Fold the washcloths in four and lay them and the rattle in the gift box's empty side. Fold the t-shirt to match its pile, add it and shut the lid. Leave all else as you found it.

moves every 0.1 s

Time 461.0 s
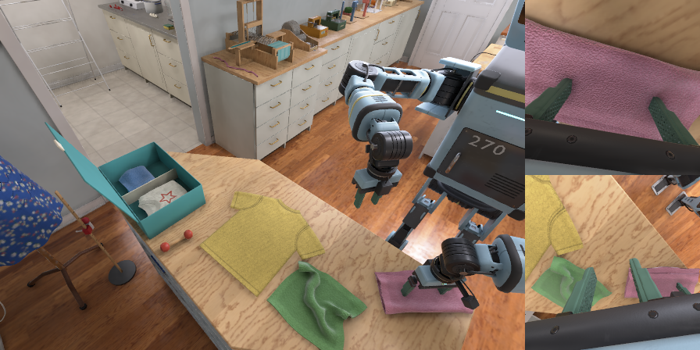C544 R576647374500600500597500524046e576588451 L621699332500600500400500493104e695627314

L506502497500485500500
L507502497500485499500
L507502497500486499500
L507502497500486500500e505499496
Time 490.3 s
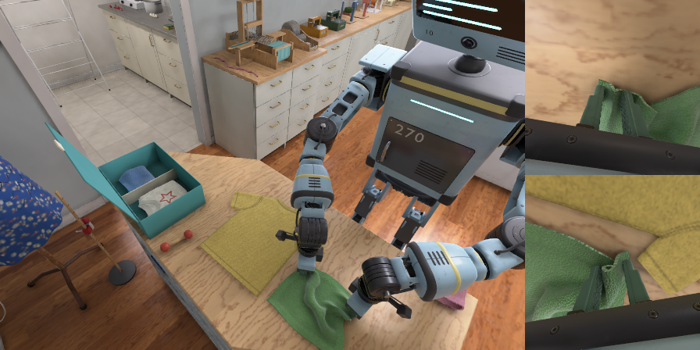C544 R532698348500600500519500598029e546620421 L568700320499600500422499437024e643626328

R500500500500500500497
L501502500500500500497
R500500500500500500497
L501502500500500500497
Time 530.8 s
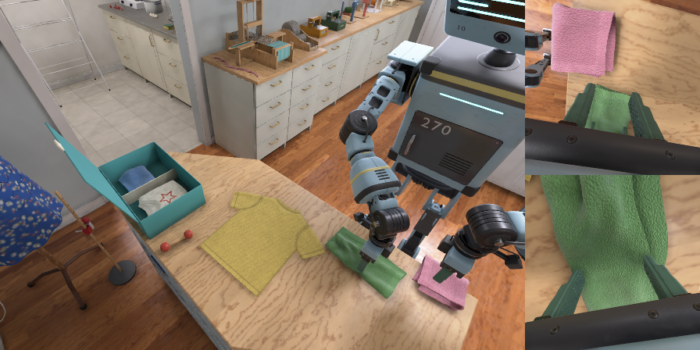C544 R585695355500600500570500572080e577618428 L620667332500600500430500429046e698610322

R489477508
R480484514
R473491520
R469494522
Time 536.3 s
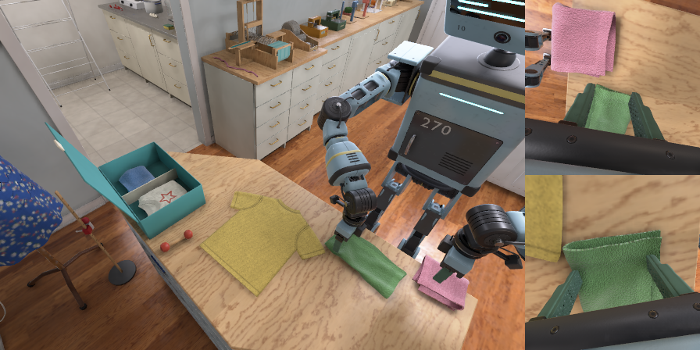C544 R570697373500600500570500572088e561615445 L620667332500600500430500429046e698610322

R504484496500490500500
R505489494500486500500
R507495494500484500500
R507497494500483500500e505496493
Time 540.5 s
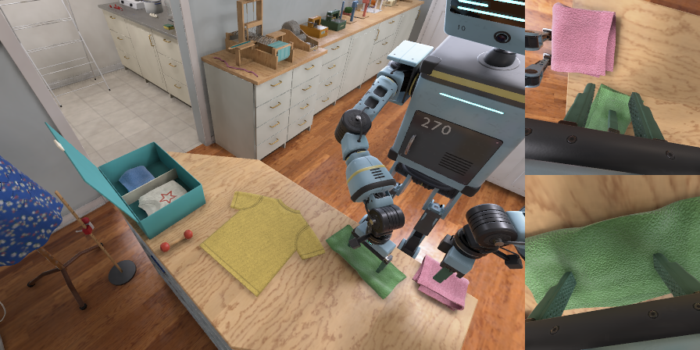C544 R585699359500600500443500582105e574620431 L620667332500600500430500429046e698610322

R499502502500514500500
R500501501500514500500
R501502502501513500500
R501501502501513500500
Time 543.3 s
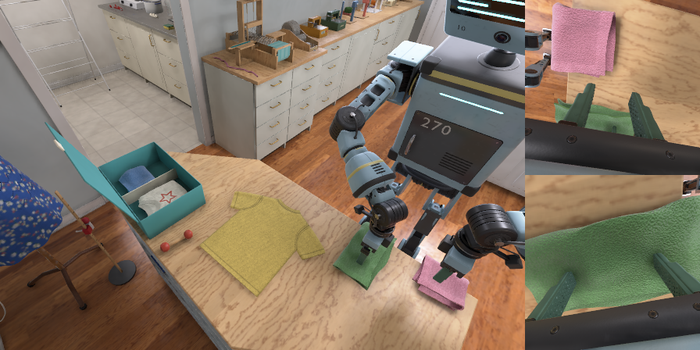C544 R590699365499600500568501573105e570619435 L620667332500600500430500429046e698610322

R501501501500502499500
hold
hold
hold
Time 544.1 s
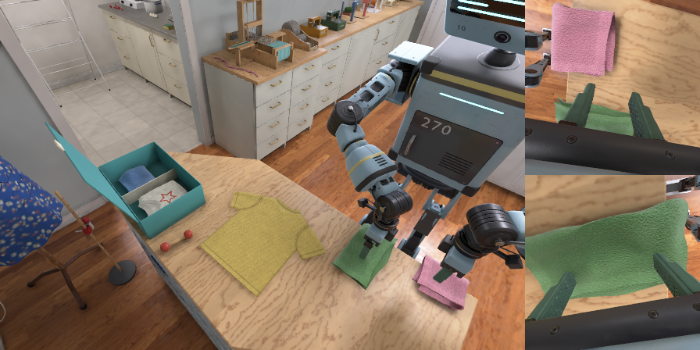C544 R591692366498600497569504572105e568614436 L620667332500600500430500429046e698610322

R512482514492500507500
R515487518490500509500
R517489519490500510500
R518489519489500510500
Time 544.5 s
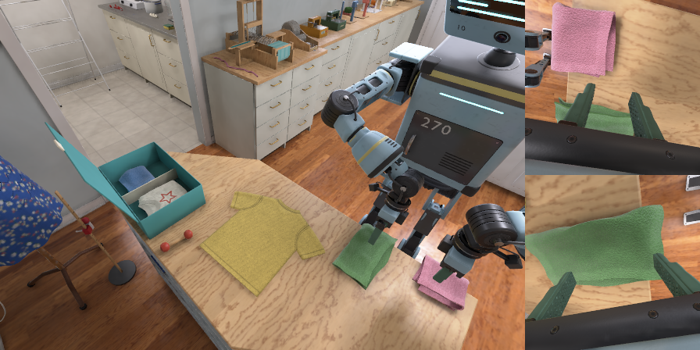C544 R598686374483597482567524570105e563608440 L620667332500600500430500429046e698610322

R518490519489500510500e499489500
R517490519489500510500
R516495518490500510500
R515501516490501510500
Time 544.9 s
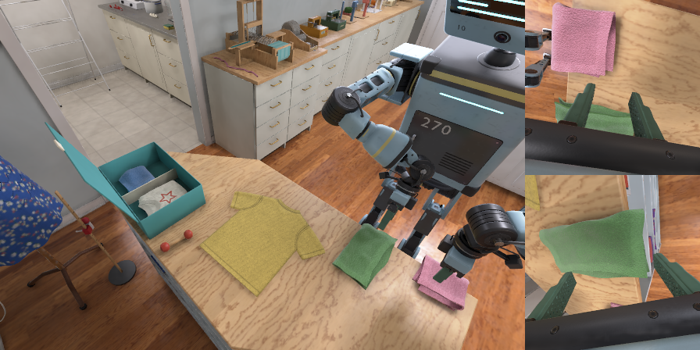C544 R606683382468589467561546564105e563605440 L620667332500600500430500429046e698610322

R514505514489501510500
R513506514489500510500
R513507514489500510500
R513508514489500510500
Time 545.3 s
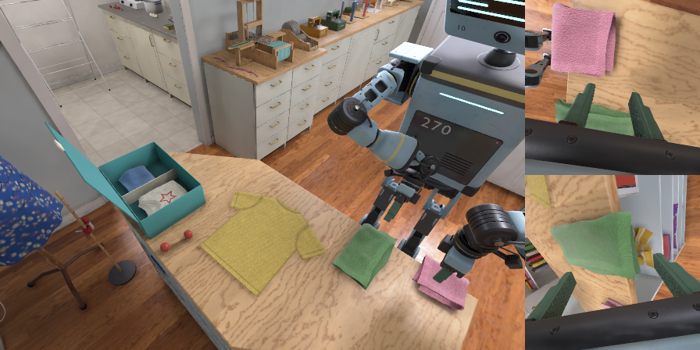C544 R611685387456578454554563556105e569611434 L620667332500600500430500429046e698610322

R512511512490500510500e521519483
R509514509490500509500e522520485
R505517505492500507500e517520491
R502517503495500505500e512517496
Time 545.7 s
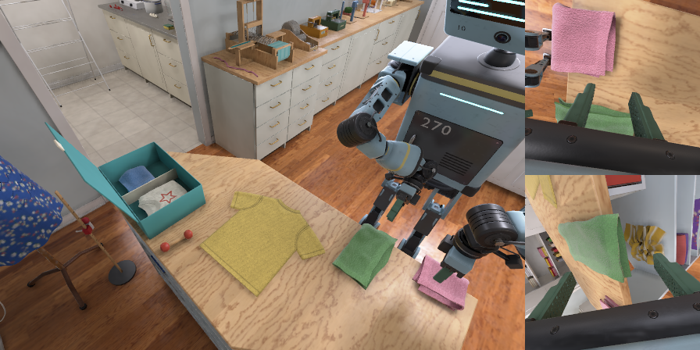C544 R615692391446563443544578545105e577620428 L620667332500600500430500429046e698610322

R500511501e506509498
hold
hold
hold
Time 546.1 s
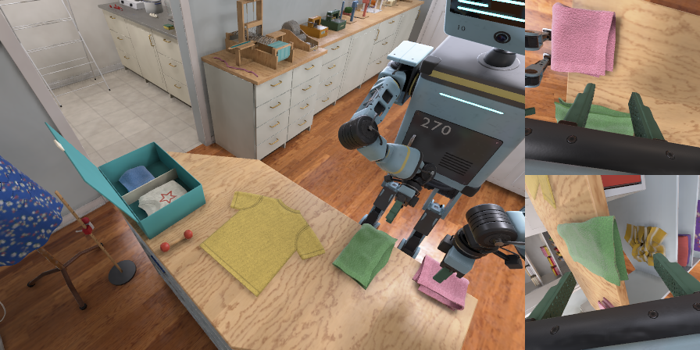C544 R615694391445561443543579544105e579622428 L620667332500600500430500429046e698610322

R500500500500500500493
hold
R500501500500500500493
hold
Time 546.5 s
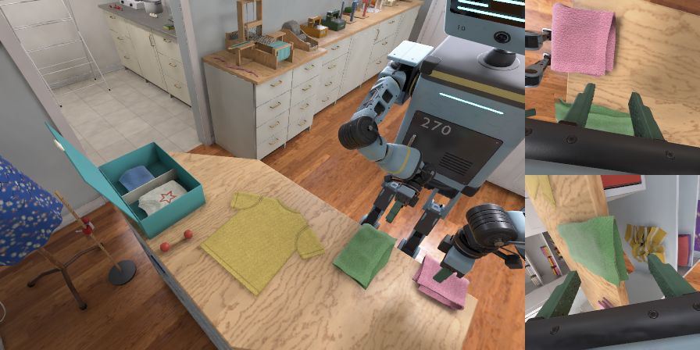C544 R615694391445561443543579544091e579622428 L620667332500600500430500429046e698610322

R500500500500500500493
hold
R500500500500500500493
hold
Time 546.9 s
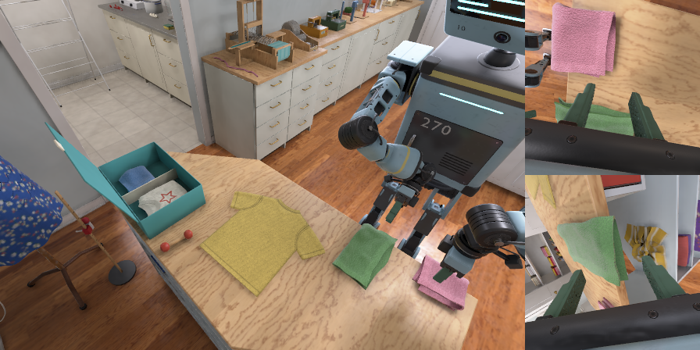C544 R615694391445561443542579544077e579622428 L620667332500600500430500429046e698610322

R500500500500500500493
hold
R500500500500500500493
hold
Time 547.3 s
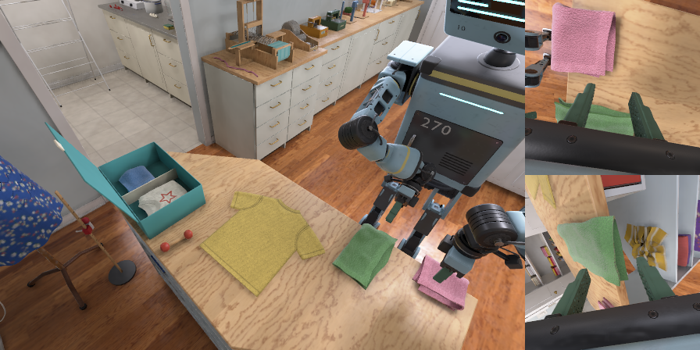C544 R615694391445561443542579544063e579622428 L620667332500600500430500429046e698610322

hold
R498502498
R496504495
R493507493
R491509491
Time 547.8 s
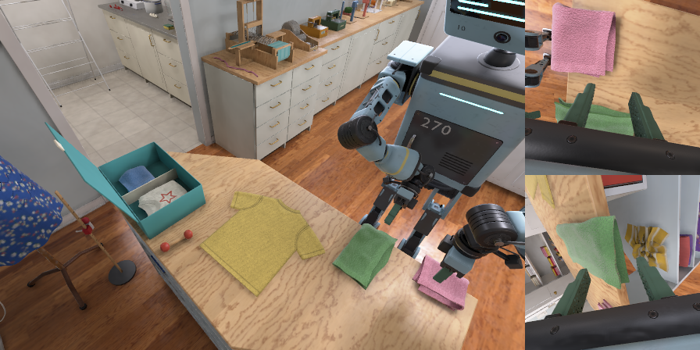C544 R613695390445561443542579544063e578622428 L620667332500600500430500429046e698610322

R491509490
R491507490
R490504489
R489502488
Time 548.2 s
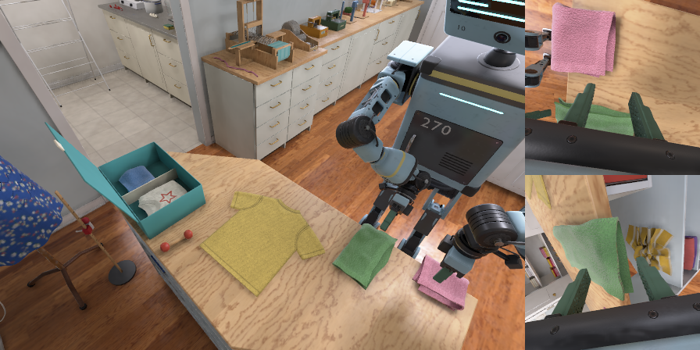C544 R609698385445561443542579544063e577622429 L620667332500600500430500429046e698610322

R491501490
R494500494
R497499497e500495499
hold
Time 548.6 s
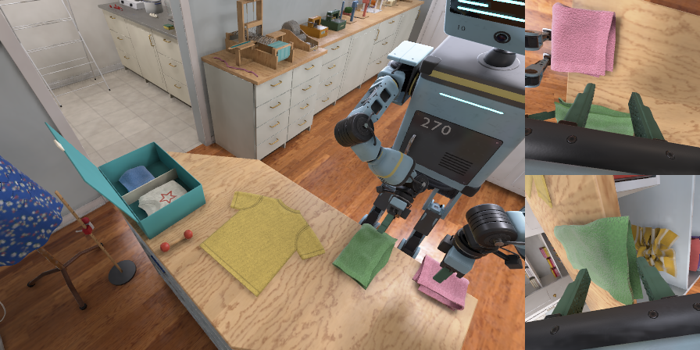C544 R606699382445561443543579544063e576620430 L620667332500600500430500429046e698610322

hold
hold
hold
R500500500500500500495
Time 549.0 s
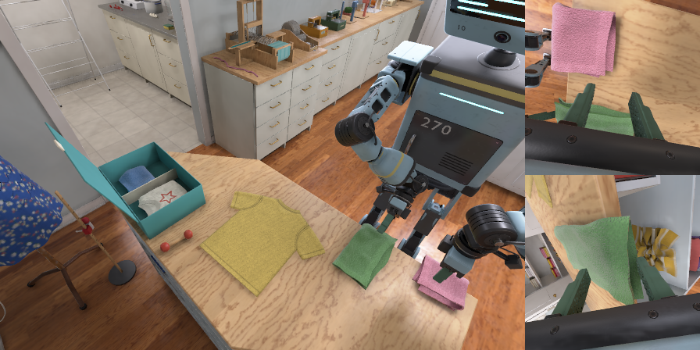C544 R606699382445561443543579544063e576620430 L620667332500600500430500429046e698610322

hold
R500500500500500500495
R500500500500500500495
R500500500500500500495
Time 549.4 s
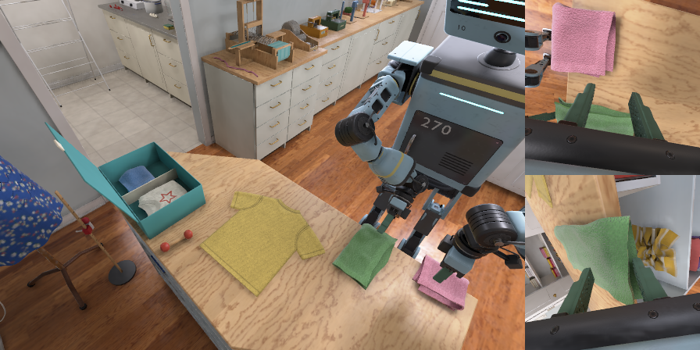C544 R606699382445561443543579544051e576620430 L620667332500600500430500429046e698610322

R500500500500500500495
R500500500500500500495
R500500500500500500495
R500500500500500500495
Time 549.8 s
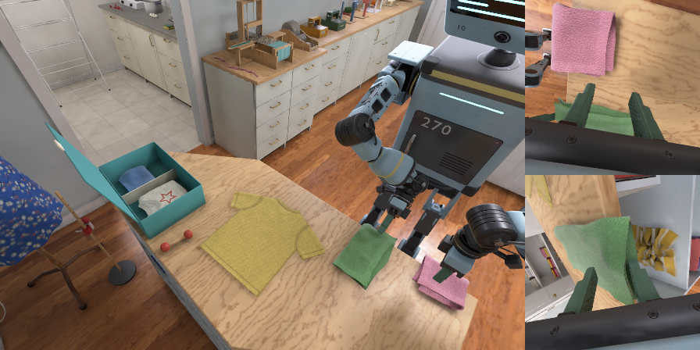C544 R606699382445561443543579544043e576620430 L620667332500600500430500429046e698610322

R500500500500500500495
R500500500500500500495
R500500500500500500495
R500500500500500500495
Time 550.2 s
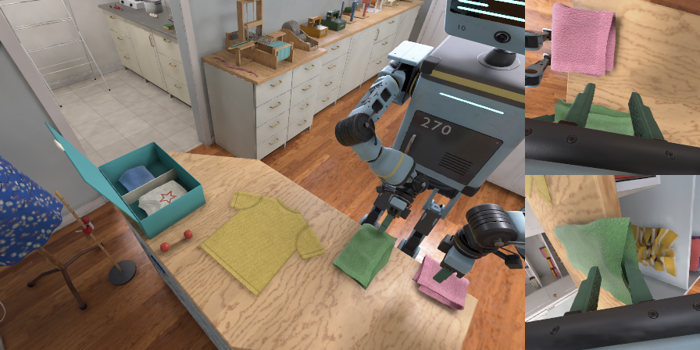C544 R606699382445561443543579544031e576620430 L620667332500600500430500429046e698610322

R500500500500500500495
R500500500500500500495
R500500500500500500495
R500500500500500500495
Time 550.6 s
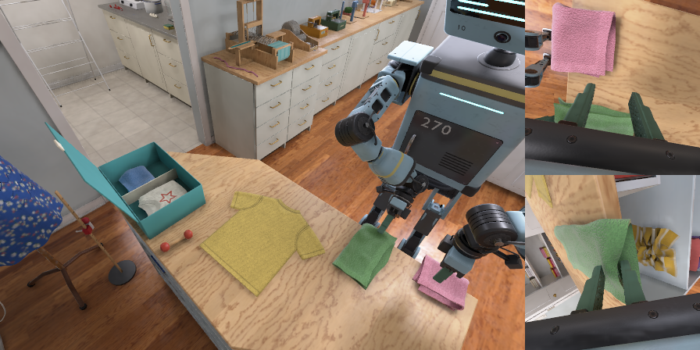C544 R606699382445561443543579544023e576620430 L620667332500600500430500429046e698610322

R500500500500500500495
R500500500500500500495
R500500500500500500495
R500500500500500500495
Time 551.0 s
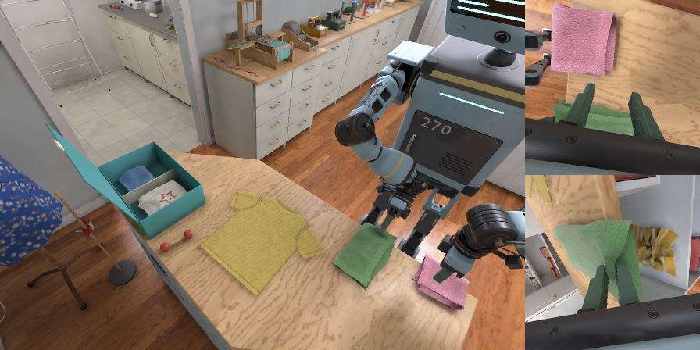C544 R606699382445561443543579544012e576620430 L620667332500600500430500429046e698610322

R500500500500500500496
R500500500500500500497
R500500500500500500497
R500500500500500500497
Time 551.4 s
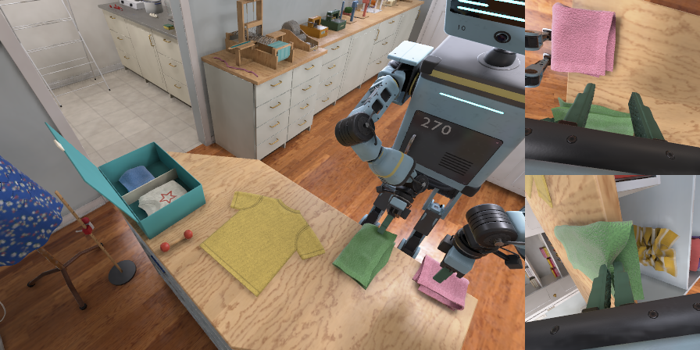C544 R606699382445561443543579544004e576620430 L620667332500600500430500429046e698610322

hold
hold
hold
R500500500501500500497
hold
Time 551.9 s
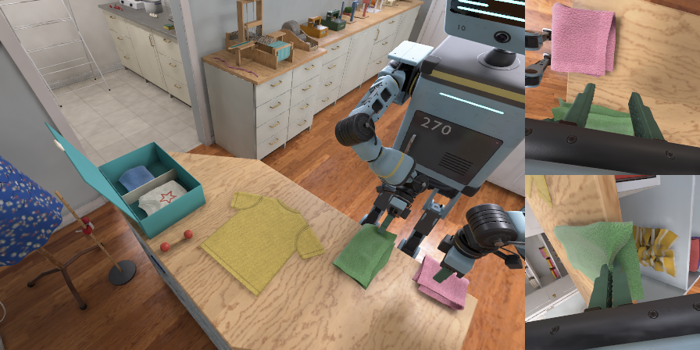C544 R606698382445562443542579545003e576620430 L620667332500600500430500429046e698610322

hold
R500501500500500500505
hold
R500500500
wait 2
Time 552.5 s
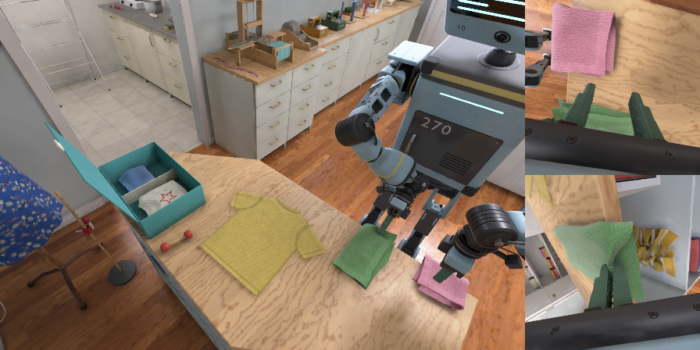C544 R606699382445561443542579545004e576620430 L620667332500600500430500429046e698610322

hold
R500500500500500499540
R500500500500500499540
R500500500500500500540
R500500500500500500540
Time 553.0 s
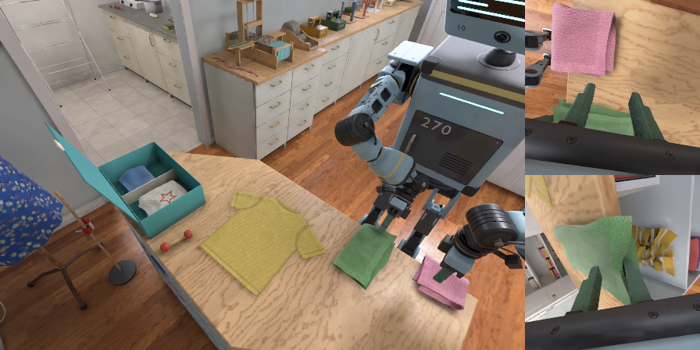C544 R606699382446562443543579545038e576620430 L620667332500600500430500429046e698610322

R500500500500500500534
R500500500
hold
hold
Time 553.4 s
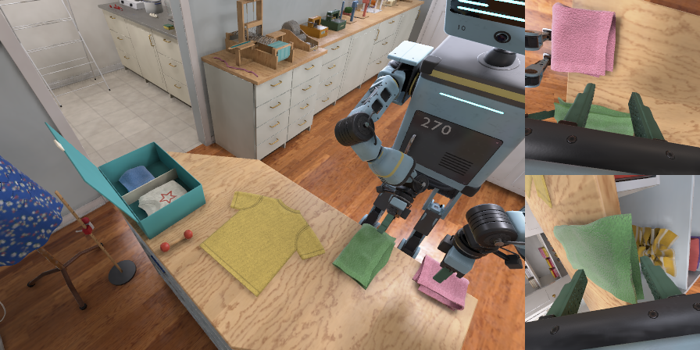C544 R606699382446562443543579545072e576620430 L620667332500600500430500429046e698610322

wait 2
R501500501
R503499503
R505498505
R507498507
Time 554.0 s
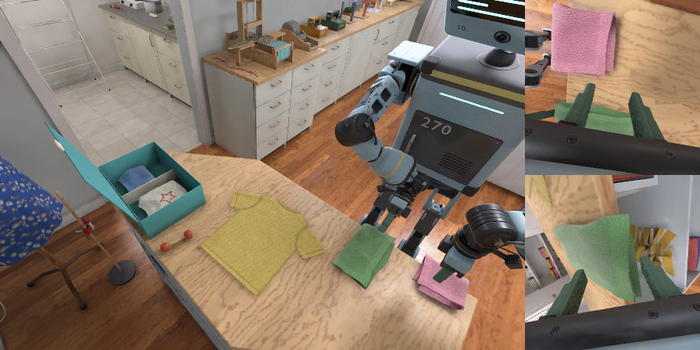C544 R607698383446562443543579545072e576620430 L620667332500600500430500429046e698610322

R508499508
R507500508
R505503506
R502509502
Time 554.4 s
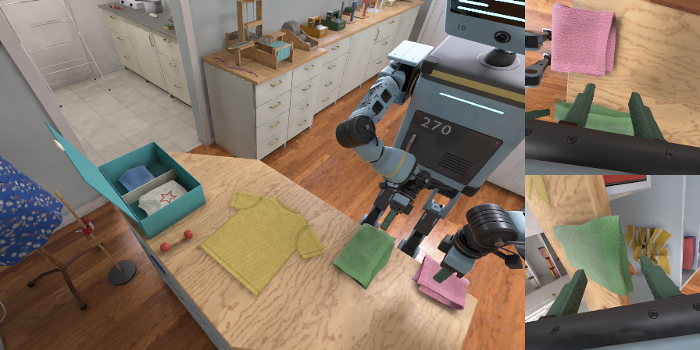C544 R610698386446562443543579545072e577622429 L620667332500600500430500429046e698610322

R499510498
R496508496
R494506494
R493503493
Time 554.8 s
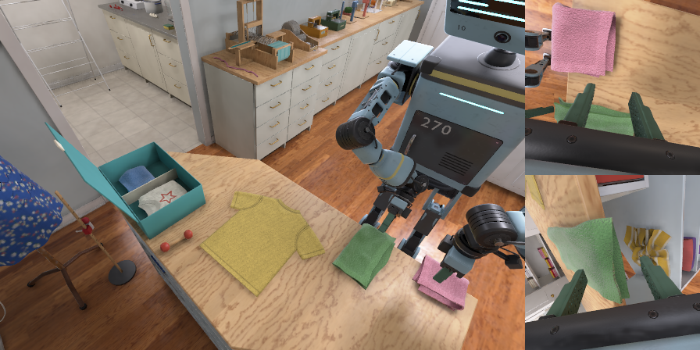C544 R608702385445562443543579544072e577624430 L620667332500600500430500429046e698610322

R492501492e495502505
R492499491e493503507
R494497493e494501505
R497491497
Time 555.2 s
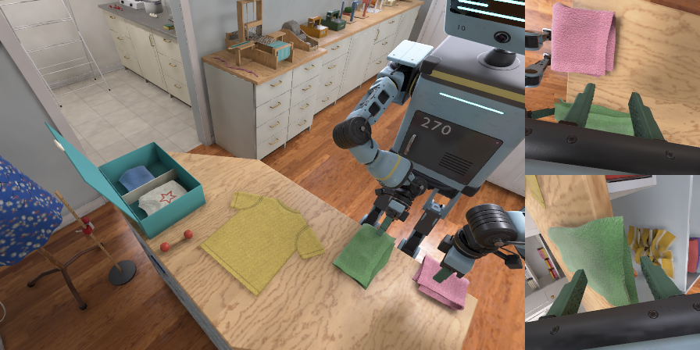C544 R605702381445562443543579545072e575625432 L620667332500600500430500429046e698610322

R500489500
R501491500
R500495500
hold
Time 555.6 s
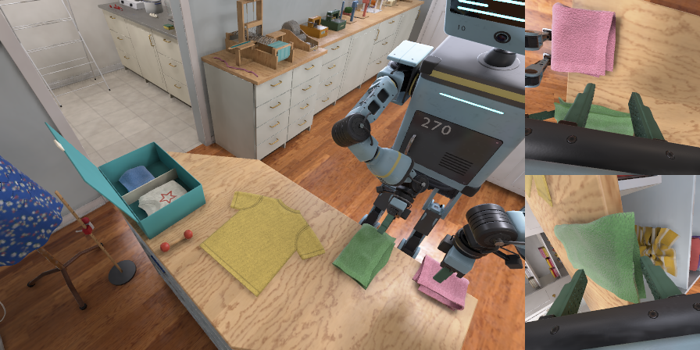C544 R605698381446562443543579545072e574623432 L620667332500600500430500429046e698610322

hold
hold
R501502501500500500495
R502504502
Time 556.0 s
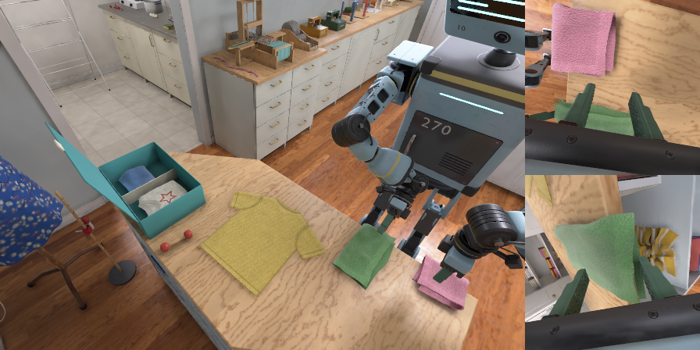C544 R606699382446562443543579545067e574623432 L620667332500600500430500429046e698610322

R503507503500500500495
R503509504
R503509503500500500495
R502508502
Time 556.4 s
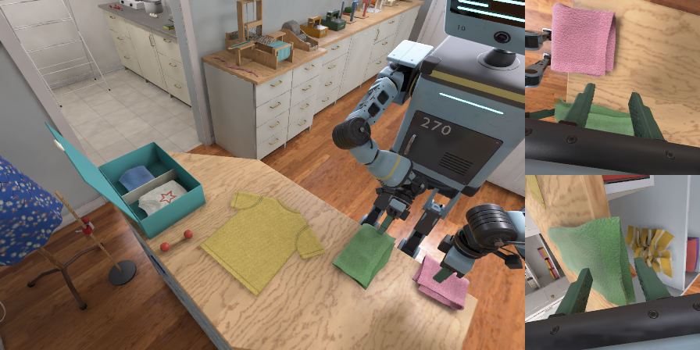C544 R607702383446562443543579545057e575626432 L620667332500600500430500429046e698610322

R498504498
R495501494
R494498494
R496495496
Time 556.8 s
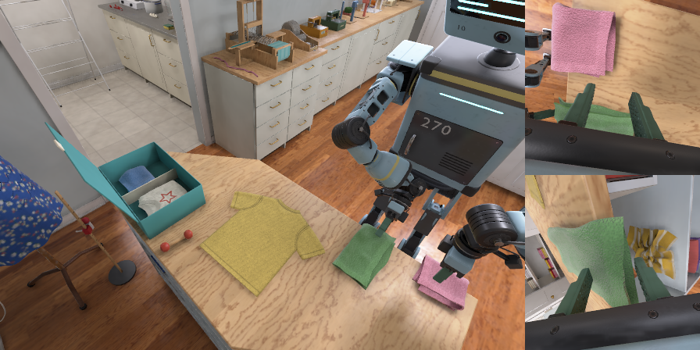C544 R605702381446562443543579545057e575626433 L620667332500600500430500429046e698610322

R498492498
R500490499e499491498
R500489500
R500489500
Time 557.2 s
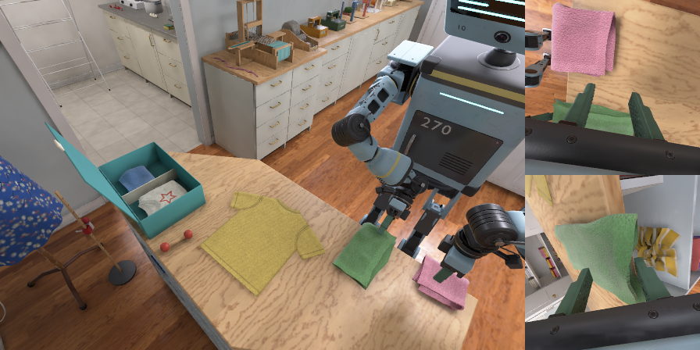C544 R605698381446562443543579545057e574622432 L620667332500600500430500429046e698610322

R499492500
R500494500
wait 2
R500500500
hold
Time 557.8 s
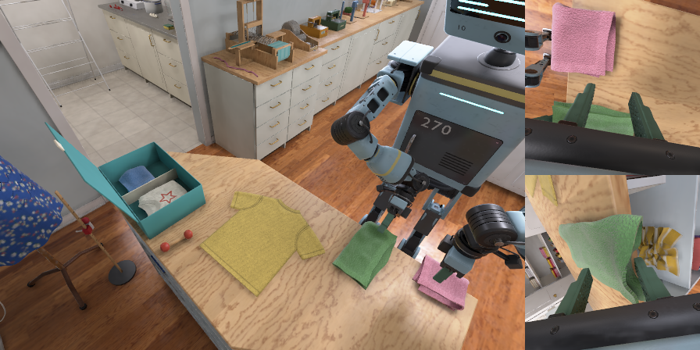C544 R605696381446562443543579545057e573621432 L620667332500600500430500429046e698610322

R500500500500500500495
hold
R500500500500500500495
R500500500500500500495
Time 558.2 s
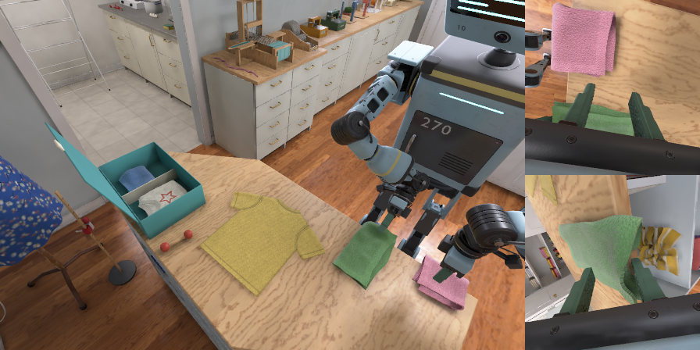C544 R605696381446562443543579545047e573621432 L620667332500600500430500429046e698610322

R500500500500500500495
R500500500500500500495
R500500500500500500495
R500500500500500500495
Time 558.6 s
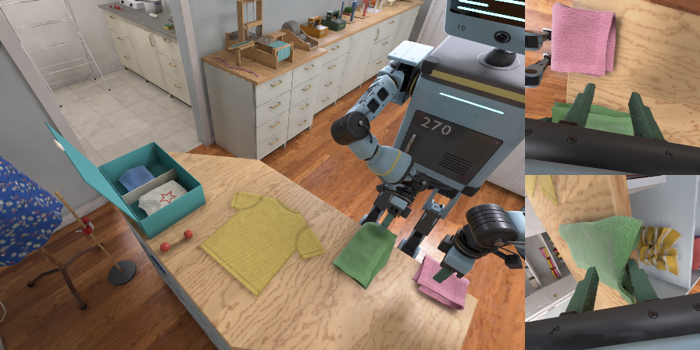C544 R605696381446562443543579545037e573621432 L620667332500600500430500429046e698610322

R500500500500500500495
R500500500500500500495
R500500500500500500495
R500500500500500500495
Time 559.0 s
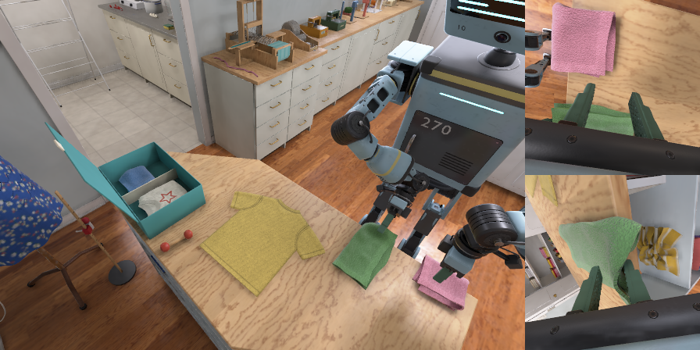C544 R605696381446562443543579545027e573621432 L620667332500600500430500429046e698610322

R500500500500500500495
R500500500500500500495
R500500500500500500495
R500500500500500500495
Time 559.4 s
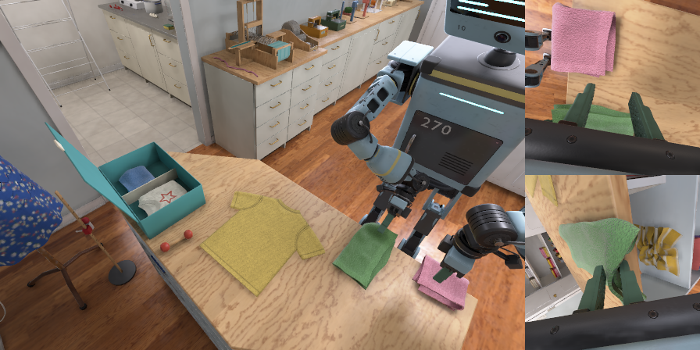C544 R605696381446562443543579545017e573621432 L620667332500600500430500429046e698610322

R500500500500500500495
R500500500500500500495
R500500500500500500495
R500500500500500500496
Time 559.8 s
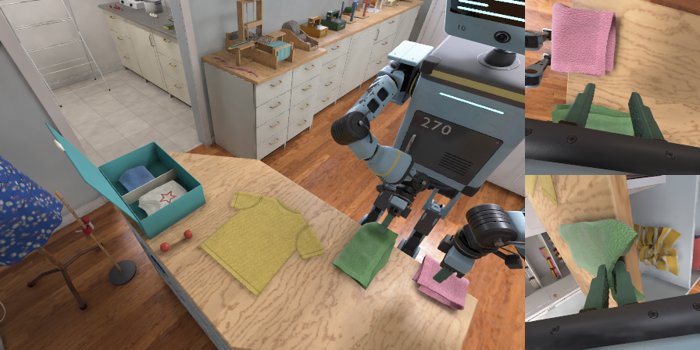C544 R605696381446562443543579545011e573621432 L620667332500600500430500429046e698610322

hold
R500500500500500500497
hold
hold
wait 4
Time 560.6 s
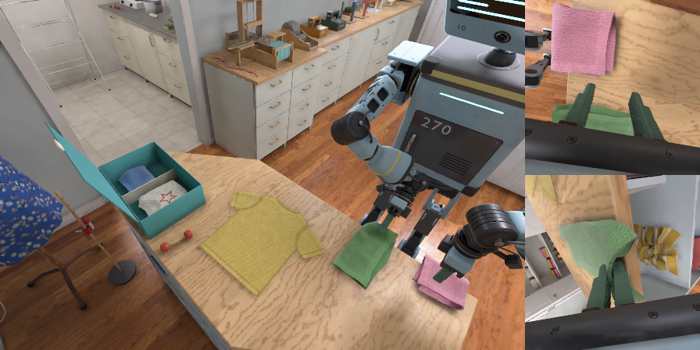C544 R605696381446562443543579545007e573621432 L620667332500600500430500429046e698610322

R501497501502500498500
R503493503504500496500
R505489506507500494500
R506486507509500492500
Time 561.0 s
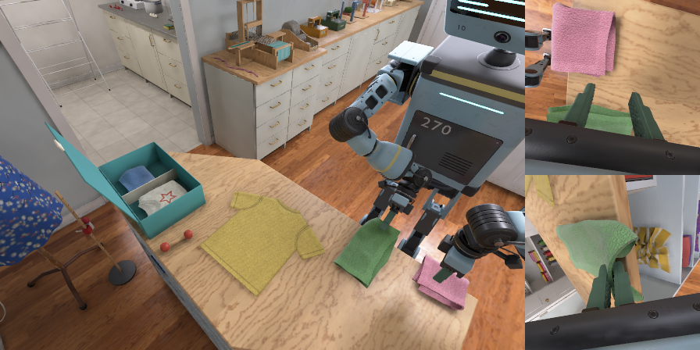C544 R606692383450570449549571550007e571618434 L620667332500600500430500429046e698610322

R505485506510500491500
R505486505510500491500e490482505
R505487505510500491500e491482505
R505486505511500491500
